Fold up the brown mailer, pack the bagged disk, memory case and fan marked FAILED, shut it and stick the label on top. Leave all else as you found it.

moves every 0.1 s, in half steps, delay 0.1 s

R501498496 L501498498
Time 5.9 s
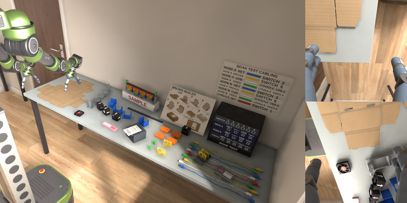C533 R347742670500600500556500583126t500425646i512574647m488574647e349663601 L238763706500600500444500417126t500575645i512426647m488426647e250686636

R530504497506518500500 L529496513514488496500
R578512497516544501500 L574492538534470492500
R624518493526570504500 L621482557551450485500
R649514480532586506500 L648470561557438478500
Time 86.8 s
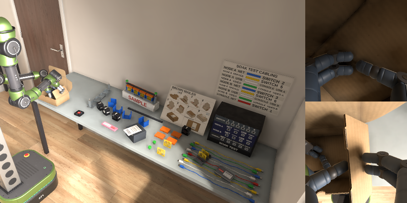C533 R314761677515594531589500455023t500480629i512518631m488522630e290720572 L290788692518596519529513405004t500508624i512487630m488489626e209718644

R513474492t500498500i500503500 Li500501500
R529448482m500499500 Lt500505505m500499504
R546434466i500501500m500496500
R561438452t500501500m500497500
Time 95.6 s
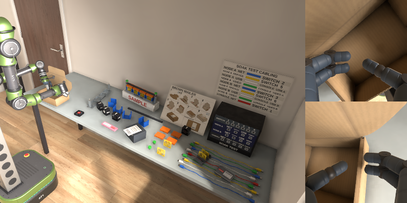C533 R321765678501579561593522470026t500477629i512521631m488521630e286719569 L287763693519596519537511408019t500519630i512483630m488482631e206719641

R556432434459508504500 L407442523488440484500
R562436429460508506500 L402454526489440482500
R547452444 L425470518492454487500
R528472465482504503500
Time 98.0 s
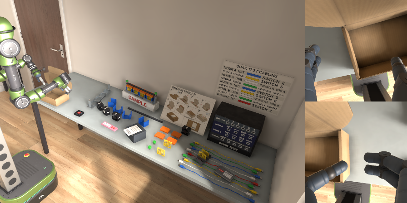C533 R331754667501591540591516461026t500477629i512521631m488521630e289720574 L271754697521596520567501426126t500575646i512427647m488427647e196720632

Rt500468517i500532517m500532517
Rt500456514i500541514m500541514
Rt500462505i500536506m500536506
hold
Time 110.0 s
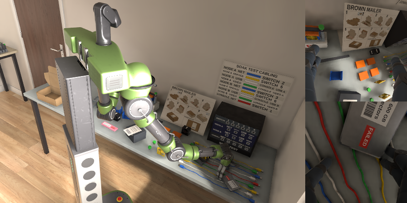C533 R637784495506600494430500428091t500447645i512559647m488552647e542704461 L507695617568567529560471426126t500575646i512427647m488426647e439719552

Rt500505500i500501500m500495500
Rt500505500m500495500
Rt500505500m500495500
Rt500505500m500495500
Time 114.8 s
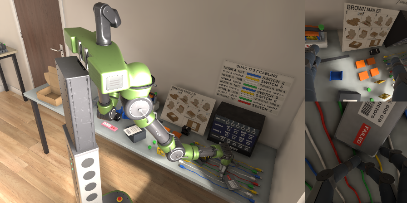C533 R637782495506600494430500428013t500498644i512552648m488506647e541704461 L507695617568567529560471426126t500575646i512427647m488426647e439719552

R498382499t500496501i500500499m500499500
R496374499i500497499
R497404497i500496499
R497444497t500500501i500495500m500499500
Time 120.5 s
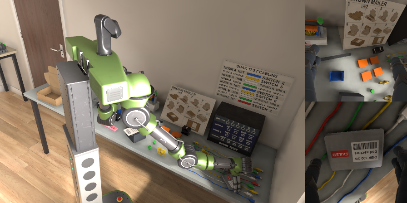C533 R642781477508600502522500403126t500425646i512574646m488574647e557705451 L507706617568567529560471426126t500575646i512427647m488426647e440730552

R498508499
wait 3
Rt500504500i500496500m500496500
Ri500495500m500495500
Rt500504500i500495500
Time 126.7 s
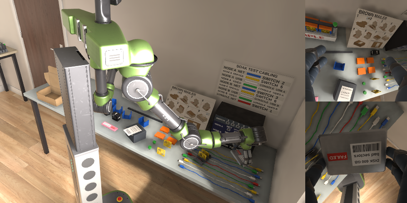C533 R642728477508600502523500403105t500437646i512559647m488559647e555673451 L489685617558574535577465447102t500561645i512441647m488442647e436697533

L368606486458424514500t500488500i500512500m500512500
L373612483455422515500t500488500i500512500m500512500
L379618479455418515500t500499500i500501500m500501500
L384624474455418515500t500495500i500504500m500503500
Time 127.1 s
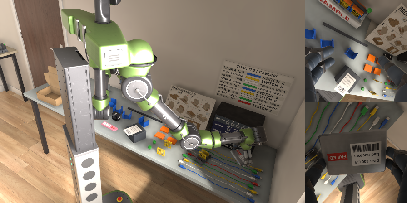C533 R642728477508600502522500403105t500437646i512559647m488559647e555673451 L469702615538585536592463489074t500546646i512455647m488456647e439694516

L390630470455416515500i500503500m500503500
L398636466455418515500t500495500i500505500m500505500
L407642462455420515500t500499500i500501500m500501500
L416646459458422514500t500494500i500504500m500504500
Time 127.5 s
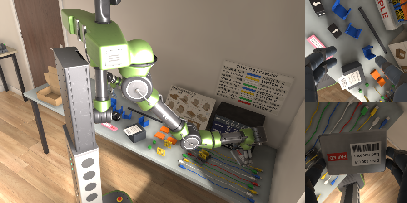C533 R642728477508600502523500403105t500437646i512559647m488559647e555673451 L452722610518595526589473537068t500543646i512458647m488458647e444690506

L424648455460428513500t500497500i500503500m500502500
L431650451465434512500t500495500i500504500m500504500
R496496501 L440642452469442511500t500501500i500501500m500501500
L447628454474454511500t500501500
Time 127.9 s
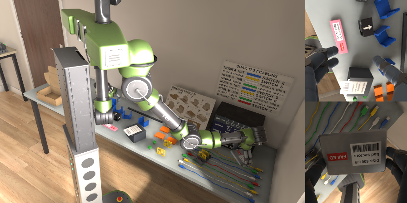C533 R642728477508600502523500403105t500437646i512559647m488559647e555673451 L442742604506599511572488569062t500539646i512460647m488460647e446689502

L464588468483470507500
L478550483
hold
hold
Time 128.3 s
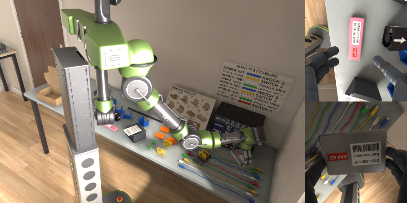C533 R642728477508600502523500403105t500437646i512559647m488559647e555673451 L435758598500600501556499583062t500540646i512461647m488461647e447688501

hold
hold
L497538497500496500500
L495576494500492500500
L495610494500488500500
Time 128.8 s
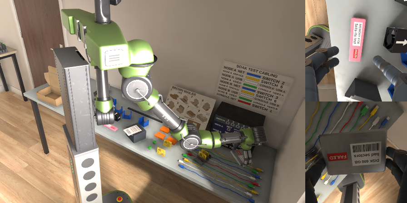C533 R642728477508600502523500403105t500437646i512559647m488559647e555673451 L435761598500600500555500583062t500540646i512461647m488461647e447688502

L495620496500488500500
L497608497500490500500
L497590497500492500500
L496558499
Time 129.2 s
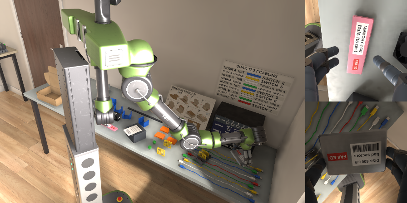C533 R642728477508600502523500403105t500437646i512559647m488559647e555673451 L435777597500600500550500586062t500540646i512461647m488461647e446690505

hold
L498510499500498500500
L498502499t500496500i500504500m500504500
Lt500495500i500505500m500505500
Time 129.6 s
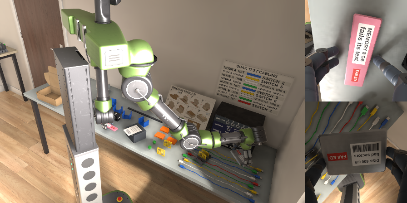C533 R642728477508600502523500403105t500437646i512559647m488559647e555673451 L435784597500600500548500587062t500540646i512461647m488461647e445691507

Lt500495500i500505500
Lt500495500i500505500m500505500
Lt500495500i500505500m500505500
Lt500495500i500505500m500505500
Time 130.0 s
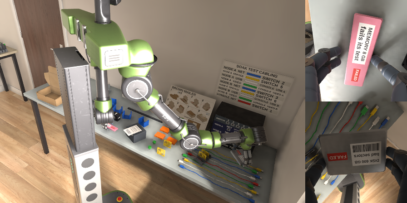C533 R642728477508600502522500403105t500437646i512559647m488559647e555673451 L435784597500600500548500588052t500535646i512466647m488466647e445690507

Lt500495500i500505500m500505500
Lt500495500i500505500m500505500
Lt500495500i500505500m500505500
Lt500494500i500505500m500505500
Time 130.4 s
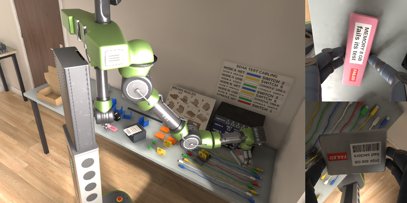C533 R642728477508600502523500403105t500437646i512559647m488559647e555673451 L435784597500600500548500588043t500530646i512471647m488471647e445690507

Lt500499500i500505500m500501500
Lt500496499i500502499m500503499
Lt500491497i500506498m500507498
Lt500486495i500509497m500510497
Lt500486496i500510498m500510498
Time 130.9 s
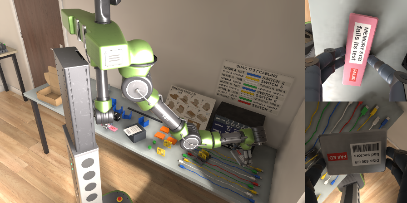C533 R642728477508600502523500403105t500437646i512559647m488559647e555673451 L435784597500600500548500588039t500529646i512474647m488472647e445690506

L497496501i500510497m500511497
L497484501
L497448501
L497412501
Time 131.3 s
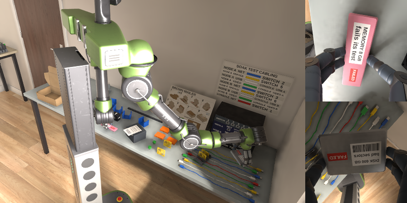C533 R642728477508600502523500403105t500437646i512559647m488559647e555673451 L435783597500600500548500588037t500527645i512474646m488473646e445690506

L497382501
L498376499
L496406499
L496446499
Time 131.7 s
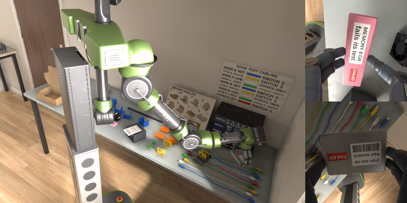C533 R642728477508600502523500403105t500437646i512559647m488559647e555673451 L435766597500600500548500588037t500527645i512474646m488473646e447688501

hold
hold
hold
hold
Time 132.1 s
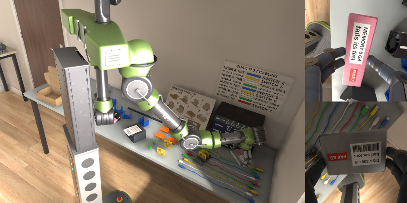C533 R642728477508600502523500403105t500437646i512559647m488559647e555673451 L435762597500600500548500588037t500527645i512474646m488473646e447687500

hold
R452502493501508498500 L508472536500506500500
R406510485501516498500 L516450574500510500500
R362518480500524500500 L527444620500520500500
R345518479500528500500 L533458649501526498500
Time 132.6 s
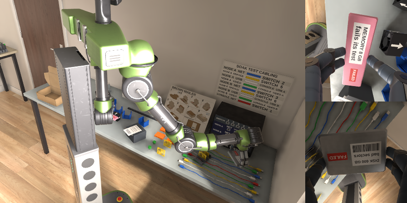C533 R632730475509600501516500401105t500437646i512559647m488559647e544682450 L437756605499600500552500585037t500527645i512474646m488473646e443691506

R341518479500532500500 L538474665501534498500
R343518478500532500500 L545484669501538498500
R346520477500530500500 L565484654500542500500
R354518477500526500500 L588482626500544500500
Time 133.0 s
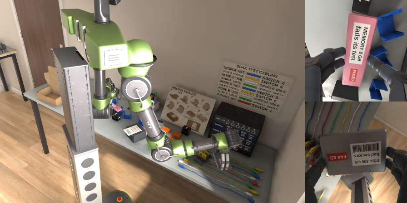C533 R610732473509600500502500400105t500437646i512559647m488559647e525692448 L443753628500600500565500576037t500527645i512474646m488473646e438696525

R390512482500518500500 L610480556501546498500
L625480483501548498500
L628482421501550498500
R493500496 L628484387501552498500
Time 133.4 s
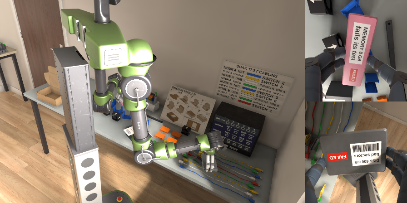C533 R594734471509600499492500400105t500437646i512559647m488559647e504697446 L459751637500600500582501558037t500527645i512474646m488473646e436697541

L626484374501552498500
Rt500512502m500486502 L623486369501552498500
L619486370499552497500
L619486370499552497500
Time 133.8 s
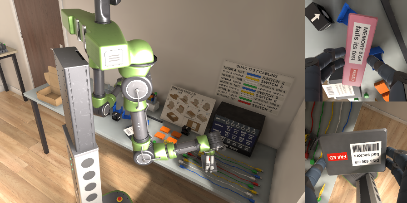C533 R594735470509600499492500400105t500436646i512559647m488558647e503697446 L482748616499600501596501530037t500527645i512474646m488473646e432697530

L619486370499552497500
L621486368499552497500
L619486368499552497500
L619486368498550499500
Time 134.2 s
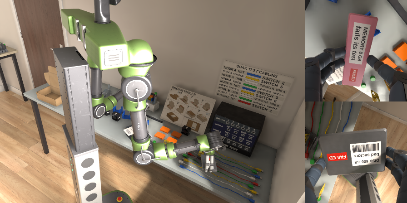C533 R594735470509600499492500400105t500436646i512558647m488558647e503697446 L498747598499600501600501505037t500527645i512474646m488473646e428696529

L615486366498548499500
L600486362498546499500
L545490363499542497500
L480494370499540497500
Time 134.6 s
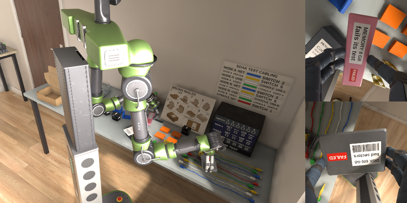C533 R594735470509600499492500400105t500436646i512558647m488558647e503697446 L516745578499600501598501480037t500527645i512474646m488473646e426697534

L412500393497536497500
L373504418496532499500
L390504451498522499500
L433502475
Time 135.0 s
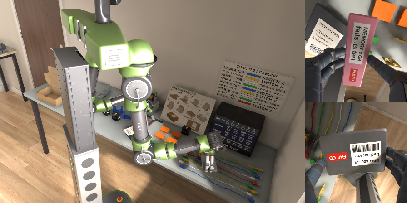C533 R594735470509600499492500400105t500436646i512558647m488558647e503697446 L504745561500600500592500461037t500527645i512474646m488473646e414694529

L473500492
hold
hold
R498498499
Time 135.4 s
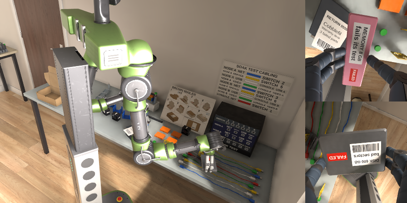C533 R594735470509600499492500400105t500436646i512558647m488558647e504697446 L499745560500600500591500458037t500527645i512474646m488473646e408692525

hold
B500503503
B500509508
B500517515
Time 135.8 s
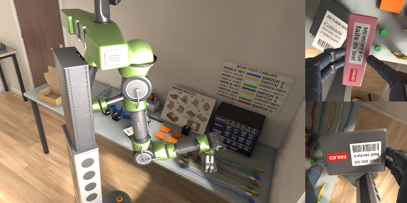C533 R594735471509600499492500400105t500436646i512558647m488558647e503697447 L498745560500600500591500458037t500527645i512474646m488473646e407691525

B499524522
B499530528
B498536534
B498542539
